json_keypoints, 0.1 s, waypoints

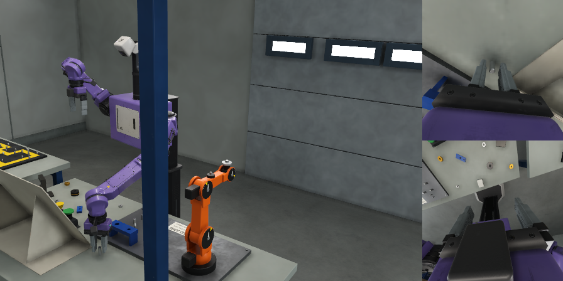R 341 -111 440, 0 0 -100, 0 -100 0, 94. L 606 451 32, 0 0 -100, 63 -78 0, 29. Base. Camera 1325 1670 925, -71 -64 -31, -68 74 3
{"right": {"points": [340.6, -110.9, 560.3, 340.6, -53.8, 440.3, 340.7, -167.8, 440.3]}, "left": {"points": [605.6, 451.5, 152.3, 621.2, 431.8, 32.4, 590.1, 470.3, 32.2]}, "base": [0.0, 0.0, 0.000]}

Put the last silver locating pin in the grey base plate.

{"right": {"points": [340.7, -110.9, 560.2, 340.8, -53.8, 440.3, 340.8, -167.8, 440.2]}, "left": {"points": [605.8, 452.3, 152.8, 611.9, 443.8, 32.8, 599.1, 459.7, 32.8]}, "base": [0.1, 0.0, 0.000]}
